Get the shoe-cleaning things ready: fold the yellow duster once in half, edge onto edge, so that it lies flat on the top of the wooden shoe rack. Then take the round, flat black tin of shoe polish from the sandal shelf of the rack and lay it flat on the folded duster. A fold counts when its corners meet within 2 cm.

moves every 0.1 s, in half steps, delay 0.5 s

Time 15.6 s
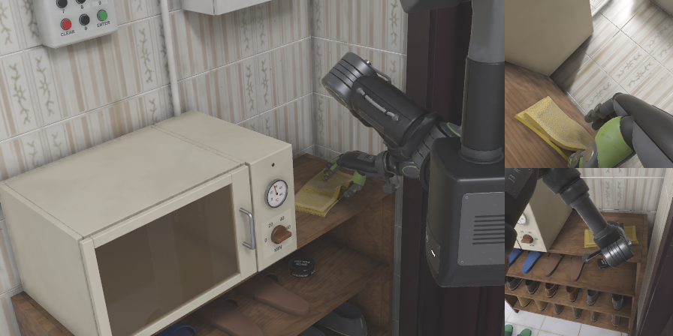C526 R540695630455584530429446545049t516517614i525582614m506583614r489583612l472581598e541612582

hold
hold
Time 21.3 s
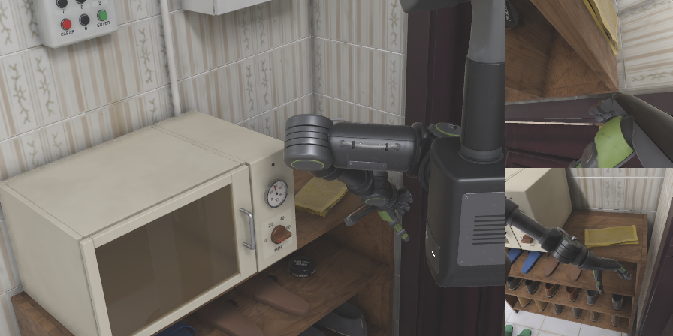C526 R575717610552585503497498600083t517498613i525599610m506602614r488602610l471596592e516629536

R445556523508440496500e524550521
R434548530509440495500e514534538
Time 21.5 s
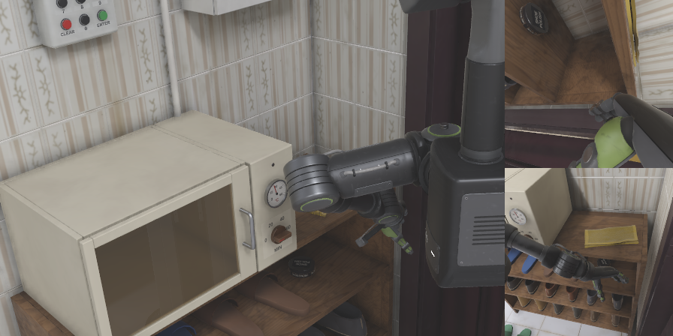C526 R574726609552585513476499597083t517498613i525599610m506602614r488602610l471596592e517645529

R424534540512442494500e512526537
R419524543515442494500e519532525
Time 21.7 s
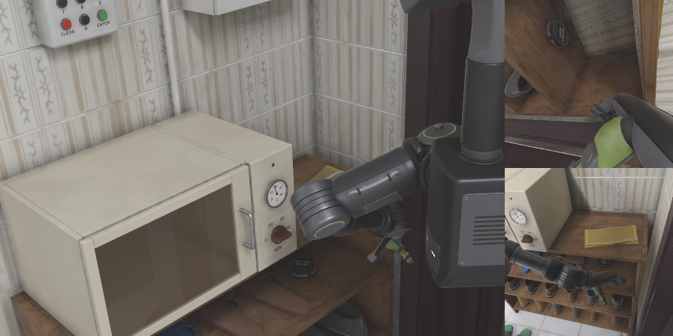C526 R572734610548584523457500590083t517498613i525599610m506602614r488602610l471596592e521656526

R416512544516444495500e526536515
R423506541515448497500
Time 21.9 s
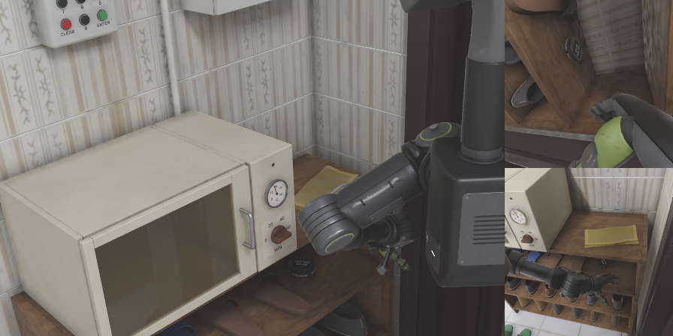C526 R567741612543584534439499579083t517498613i525599610m506602614r488602610l471596592e524663526

R439502534513460500500
R459500524508474499500
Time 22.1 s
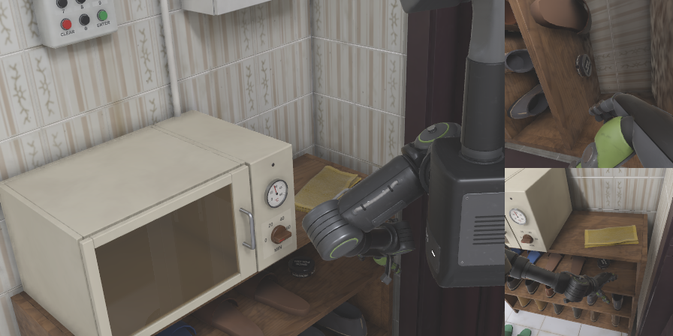C526 R561746615536582545424498565083t517498613i525599610m506602614r488602610l471596592e526667529

R480498510504488501500
R493496502
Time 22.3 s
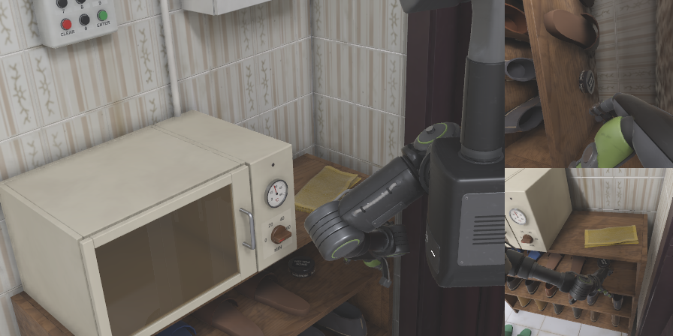C526 R552749620528579555412497548083t517498613i525599610m506602614r488602610l471596592e527670532

hold
R501498498500500500500
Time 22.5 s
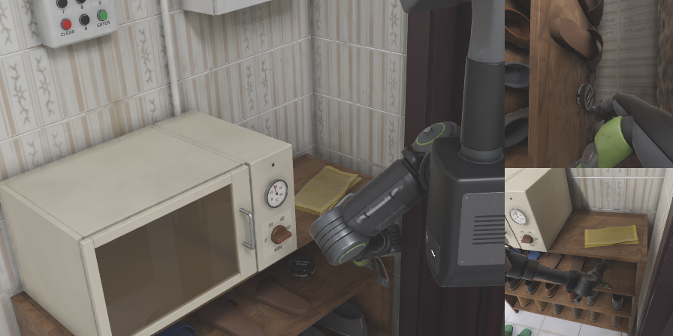C526 R544749624518575563405497531083t517498613i525599610m506602614r488602610l471596592e530673534

hold
R491504495501494498500
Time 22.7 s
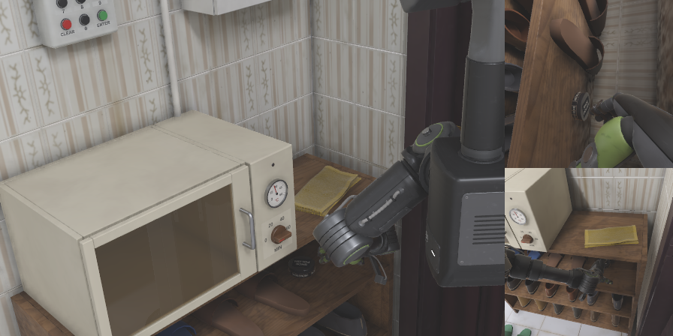C526 R539750627512573567402496521083t517498613i525599610m506602614r488602610l471596592e531675535

R474514488504482498500
R457524484508472496500
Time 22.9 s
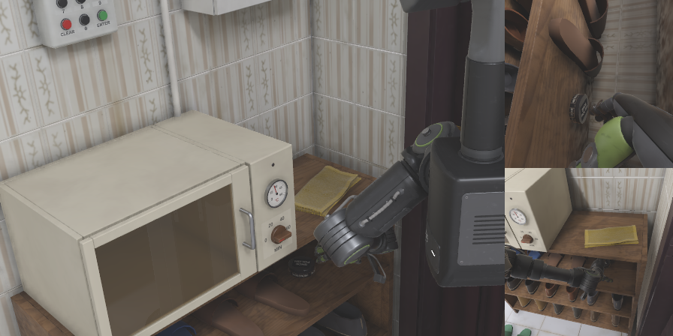C526 R538749628510573568402496519083t517498613i525599610m506602614r488602610l471596592e532676536

R445530486511466496500
R444530495511466496500
R446530504510466497500
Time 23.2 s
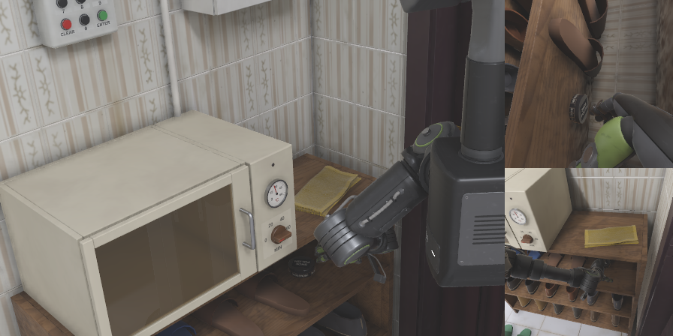C526 R538749628510573568402496519083t517498613i525599610m506602614r488602610l471596592e532676536

R452528516507472498500
R460526525506478499500
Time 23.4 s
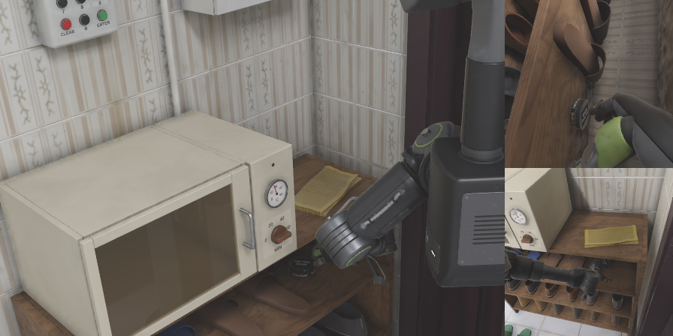C526 R535751627505572570401497511083t517498613i525599610m506602614r488602610l471596592e532676535

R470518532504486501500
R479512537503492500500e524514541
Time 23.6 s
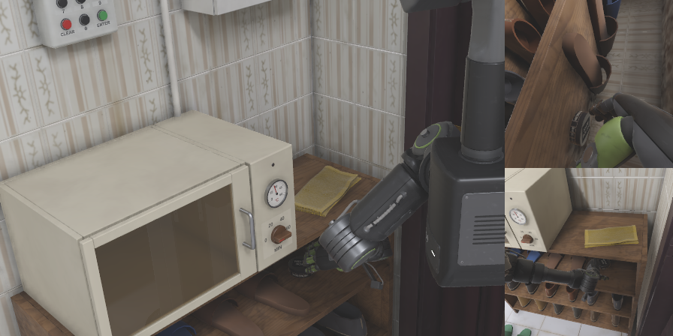C526 R529755626498569573400498499083t517498613i525599610m506602614r488602610l471596592e534678535

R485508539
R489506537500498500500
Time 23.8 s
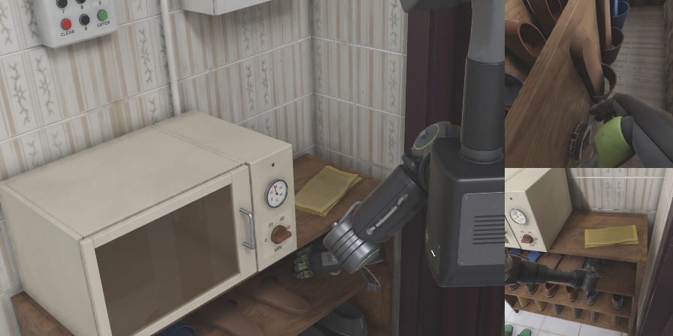C526 R524758626491566574401499488083t517498613i525599610m506602614r488602610l471596592e536680537

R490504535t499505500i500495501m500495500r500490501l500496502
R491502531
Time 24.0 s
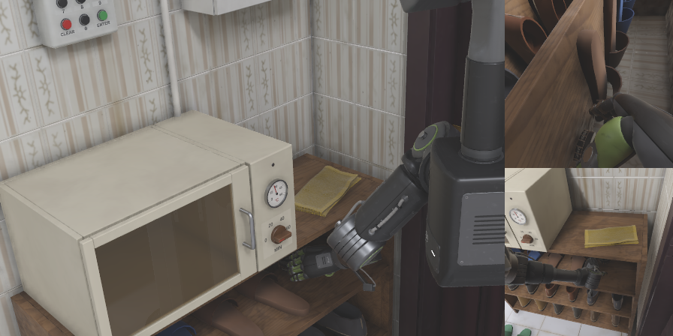C526 R520760629486565574402500481083t517498613i525599610m506602614r488602610l471596592e539682542

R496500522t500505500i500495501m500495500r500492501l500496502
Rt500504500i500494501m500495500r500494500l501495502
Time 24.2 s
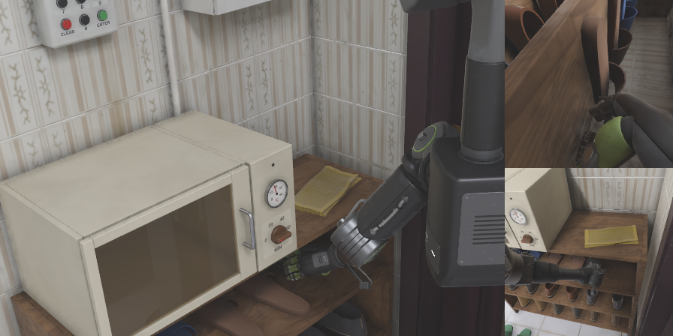C526 R518762633484565575402500479083t517498613i525599610m506602614r488602610l471596592e541683546

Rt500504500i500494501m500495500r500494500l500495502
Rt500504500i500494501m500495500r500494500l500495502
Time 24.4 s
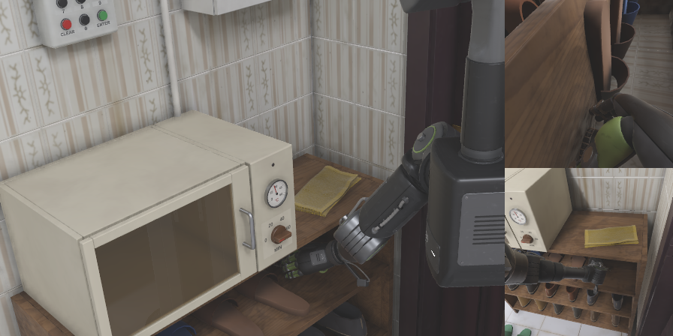C526 R516762637484565575402500478083t517498613i525599610m506602614r488602610l471596592e543684550

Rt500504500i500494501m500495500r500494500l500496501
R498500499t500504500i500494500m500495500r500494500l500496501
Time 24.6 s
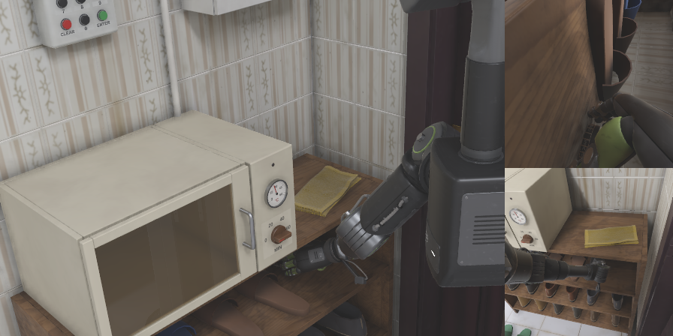C526 R516763640484565575402500478076t516502613i525592612m506598614r489593611l471591594e544684553

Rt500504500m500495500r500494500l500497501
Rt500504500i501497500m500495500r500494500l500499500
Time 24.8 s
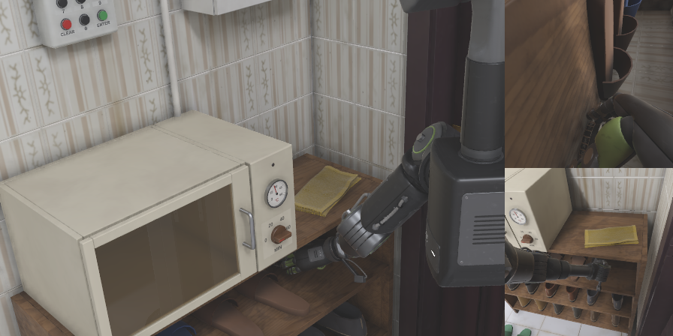C526 R516763641484565575402500478071t516504613i525587613m506595614r489590611l472588595e545684555

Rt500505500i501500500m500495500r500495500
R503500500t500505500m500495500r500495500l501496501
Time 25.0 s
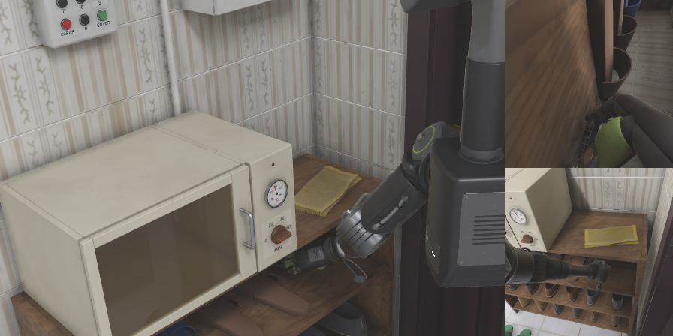C526 R516763641484565575402500478065t516507613i524583614m506592614r489587611l472585597e545684555

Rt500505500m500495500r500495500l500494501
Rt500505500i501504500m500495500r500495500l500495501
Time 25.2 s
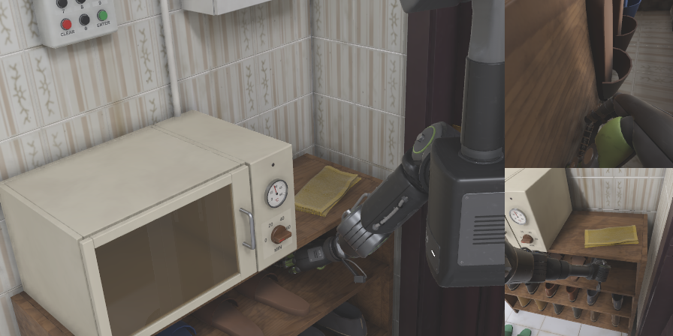C526 R515763641483565574402500478060t516509613i524581614m506589614r489583611l472582597e545684555

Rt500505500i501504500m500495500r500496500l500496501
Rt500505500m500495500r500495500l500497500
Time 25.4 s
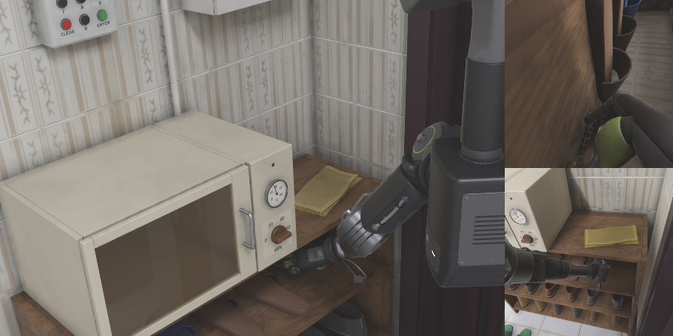C526 R515763641483565574402500478056t516511613i524580614m506586614r489579611l472582598e545684555

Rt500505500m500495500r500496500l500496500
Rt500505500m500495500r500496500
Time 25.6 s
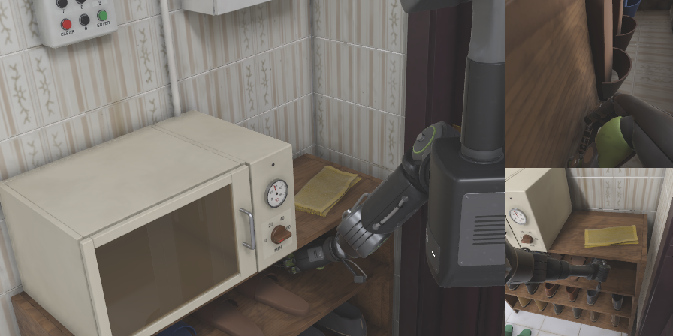C526 R515763641483565575402500478052t516514613i524581614m506583614r489577611l472579598e545684555

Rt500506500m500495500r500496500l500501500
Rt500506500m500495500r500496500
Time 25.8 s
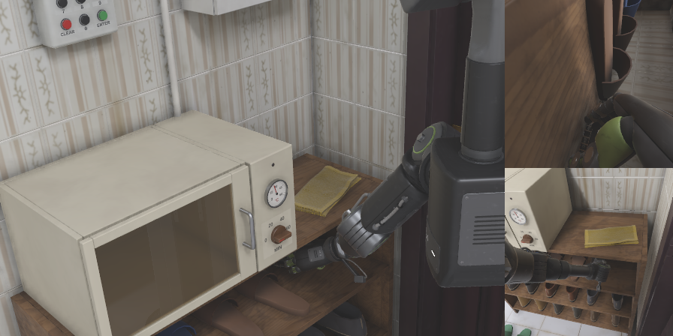C526 R516763641483565575402500478048t516517613i524582614m506581614r489574611l472575599e545684555

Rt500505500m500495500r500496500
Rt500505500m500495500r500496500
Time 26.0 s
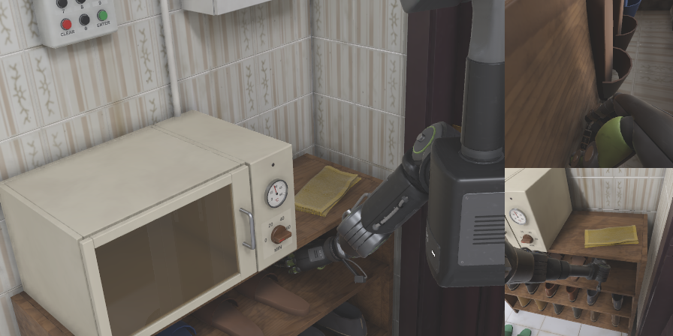C526 R516763641483565575402500479045t516519614i525583614m506578614r489571611l472573599e545684555

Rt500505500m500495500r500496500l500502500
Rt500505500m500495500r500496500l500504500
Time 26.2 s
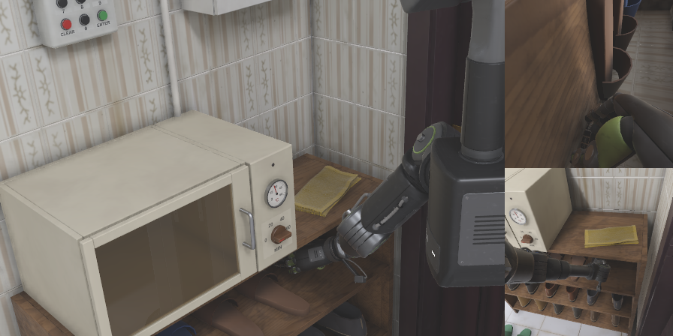C526 R516763641484565575402500479041t516522614i525584614m506575614r489569611l472571599e545684555

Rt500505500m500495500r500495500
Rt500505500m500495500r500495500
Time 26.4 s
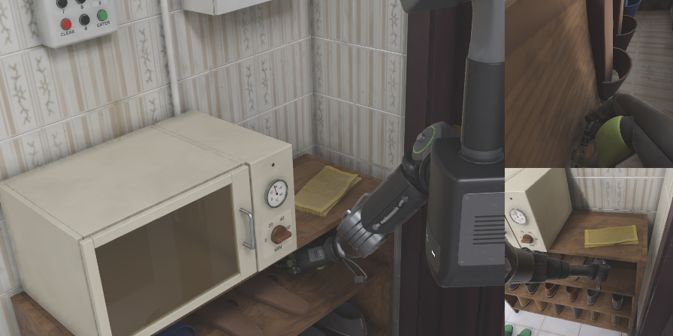C526 R516763641483565575402500479036t517526614i524584614m506572614r489566611l472573599e545684555

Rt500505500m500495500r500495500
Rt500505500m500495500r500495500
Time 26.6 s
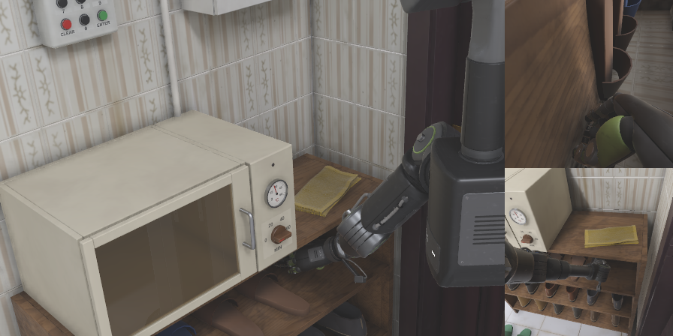C526 R516763641483565575402500479032t517528614i524584614m506569614r489564611l472573599e545684555

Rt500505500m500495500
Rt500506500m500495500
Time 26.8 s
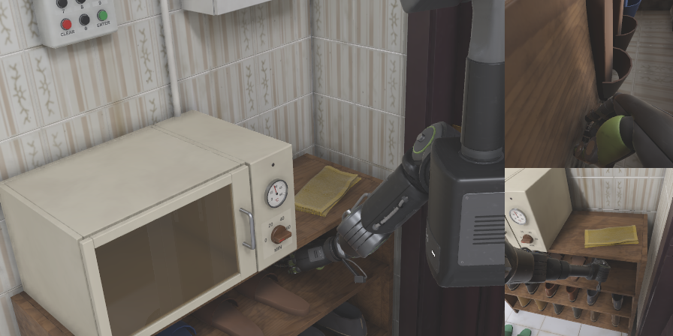C526 R516763641483565575402500479027t517531614i524584614m506566614r489562611l472576599e545684555

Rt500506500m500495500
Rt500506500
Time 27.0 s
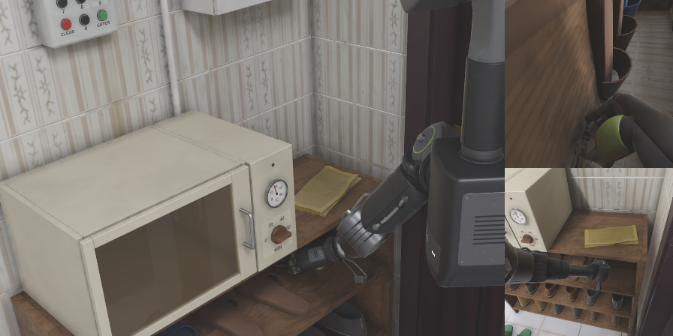C526 R516763641483565575402500479023t517534614i524584614m506563614r489559611l472576599e545684555

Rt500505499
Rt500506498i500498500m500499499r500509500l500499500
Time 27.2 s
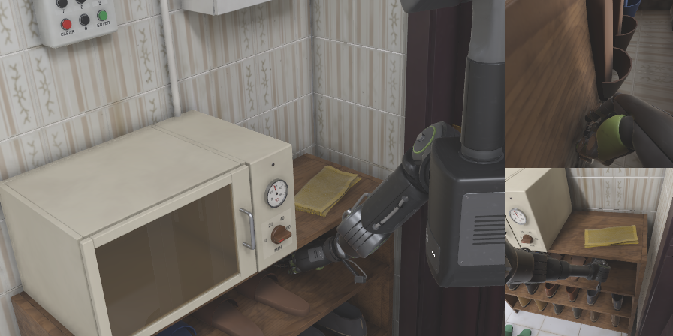C526 R516763641483565575402500479019t517537614i524584614m506560615r489556611l472576599e545684555

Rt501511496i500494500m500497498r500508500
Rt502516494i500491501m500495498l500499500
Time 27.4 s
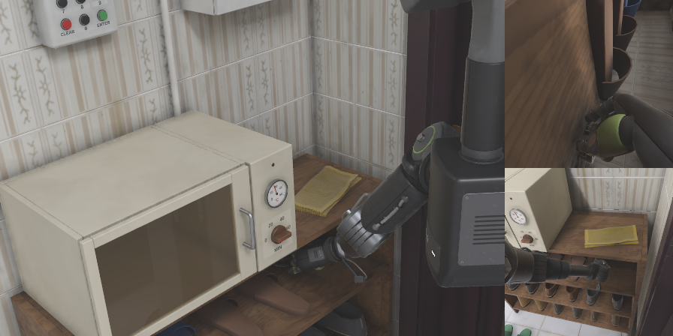C526 R516763641483565575402500479015t517539614i524584614m506557615r489555611l472576599e545684555

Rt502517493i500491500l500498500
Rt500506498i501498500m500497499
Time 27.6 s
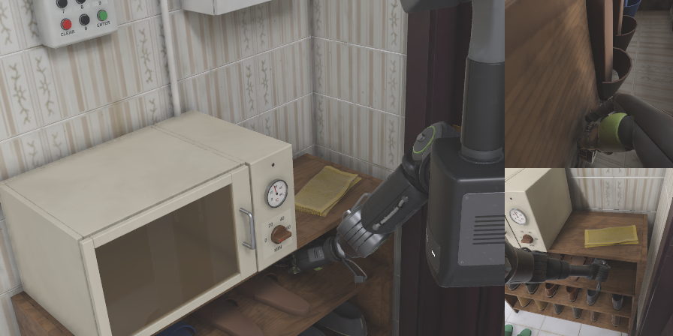C526 R516763641483565575402500479011t517542614i524584614m506555615r489555611l472576599e545684555

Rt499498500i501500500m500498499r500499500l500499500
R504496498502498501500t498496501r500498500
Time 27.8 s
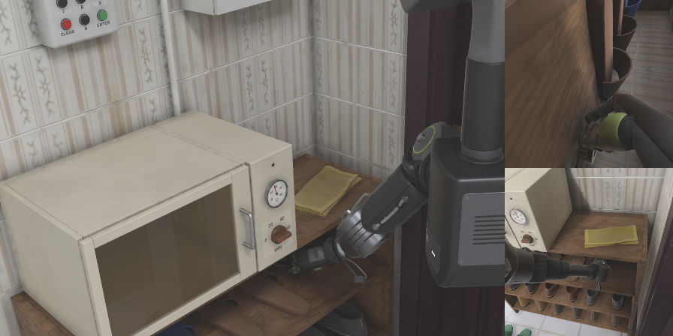C526 R516763641483565574402500478007t517545613i524583614m506555614r489558611l472575599e545684555

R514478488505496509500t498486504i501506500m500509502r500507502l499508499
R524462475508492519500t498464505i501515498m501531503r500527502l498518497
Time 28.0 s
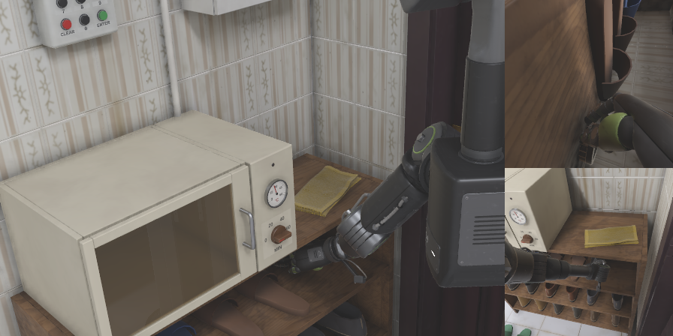C526 R515763641483565574402500478001t517550611i524579614m507555615r489562611l473572599e545684555

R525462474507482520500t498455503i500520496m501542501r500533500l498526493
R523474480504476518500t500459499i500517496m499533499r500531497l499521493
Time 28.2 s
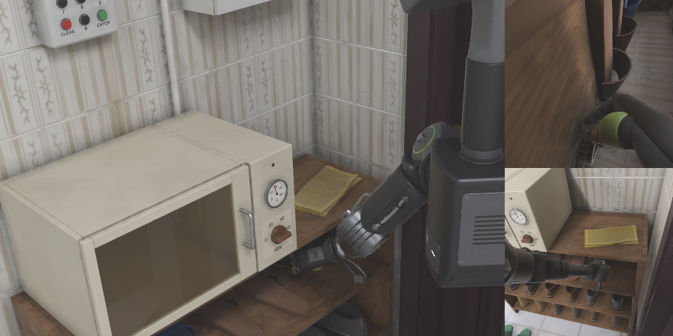C526 R515763641483565574402500478000t518553611i524577614m507556615r489562611l473569599e545684555

R515488491501482511500t500474497
Rm499510497l500507496
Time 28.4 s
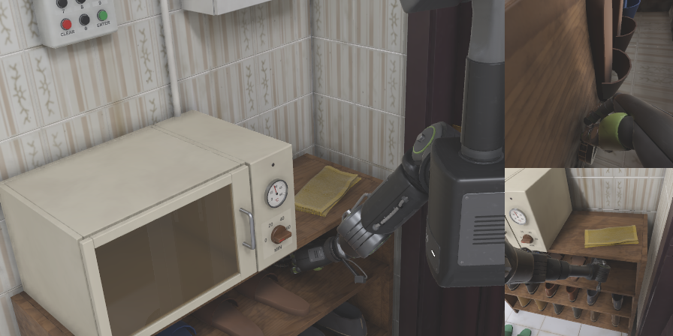C526 R516762641482564575403499477000t518550611i525578614m507555615r489561611l473569599e545684555

Rt500494499r500504499
Rl500502499
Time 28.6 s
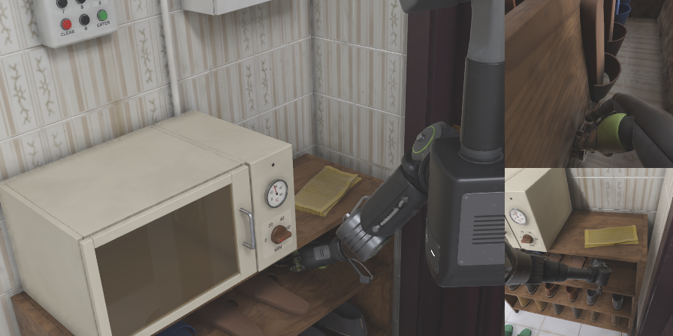C526 R518758638475560576404492474031t516532616i525586613m507572618r489577614l472578598e544684552

hold
R500498500m500501500
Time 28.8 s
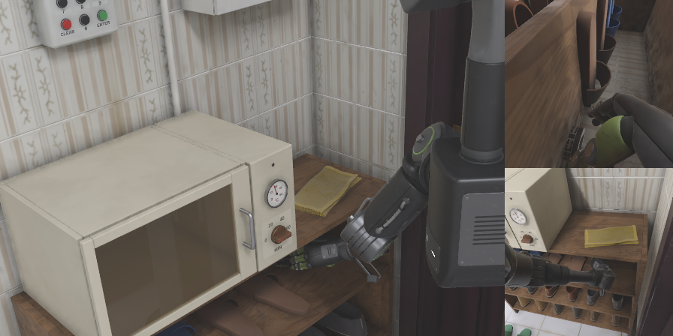C526 R520756636465558574407488466072t516507615i525596611m507594617r489596612l471593593e547686553

Re500506497
hold
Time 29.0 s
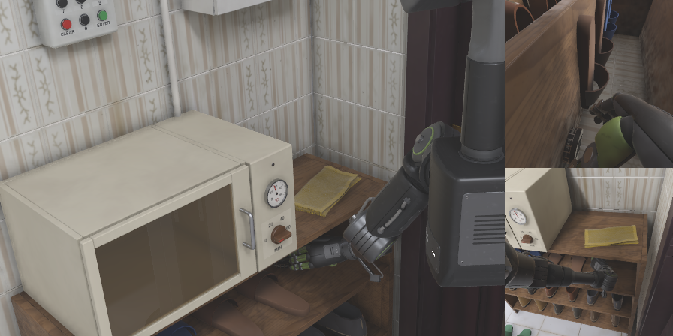C526 R520756636463558573408487464083t516500614i525600610m506599615r489601610l471596591e548686554

Re492516491
Re487520490
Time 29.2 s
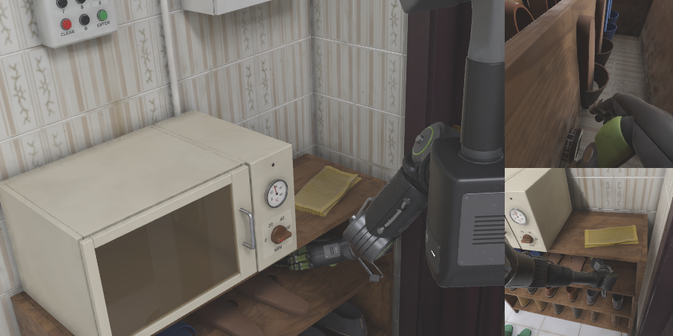C526 R520756636464558573407487464083t516498613i525601610m506602614r489601610l471598591e548686554

Re484526488
R500494500e484526488
Re483530487
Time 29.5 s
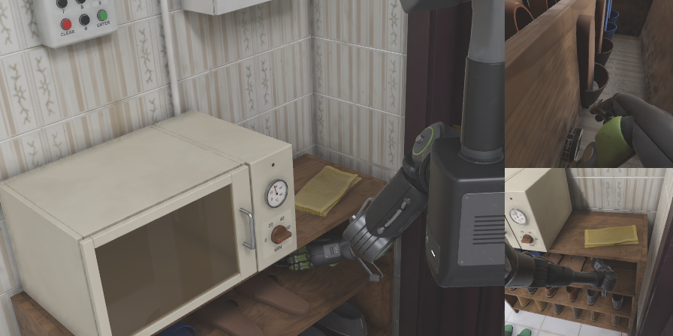C526 R520756636464558573407487465083t516498613i525601610m506602614r489601610l471597591e548686553

Re483534487
Re483536487
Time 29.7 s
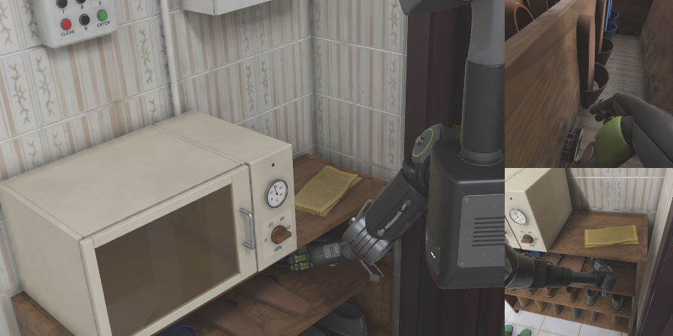C526 R520756636464558573407487465083t516498613i525601610m506602614r489601610l471597591e548687553

Re484536488
Re485534491
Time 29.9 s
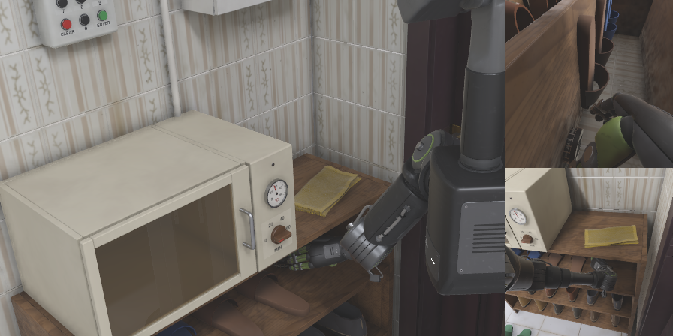C526 R520756636464558573407487465083t516498613i525601610m506602614r489601610l471597591e546690551

Re485534491
Rl500501500e486534492
